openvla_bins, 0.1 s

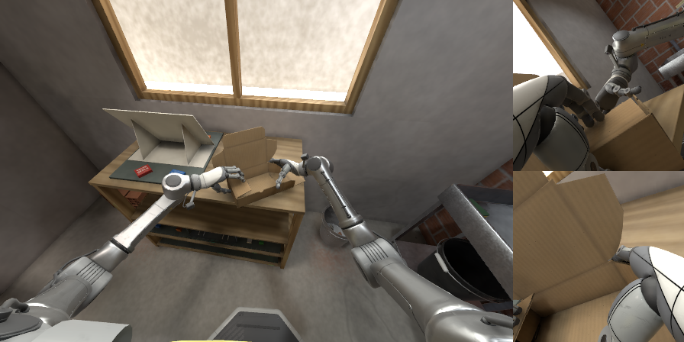R 54 18 779, -86 50 12, -21 -54 81, 104, tips 6 -39 114, 24 133 119, 7 134 120, -11 134 117. L -89 60 720, 60 34 72, -68 69 24, 65, tips 12 -9 134, 25 -90 135, 6 -91 135, -12 -88 132. Base. Head 3 45. Camera 1395, 0 -71 -71

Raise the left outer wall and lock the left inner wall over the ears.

128 128 128 128 128 128 255 128 128 128 128 128 128 128 128 128 128 128 128 127 130 129 123 122 134 118 128 128 128 128 128 128 128 128 128 128 128 128 128 128 128 128 128
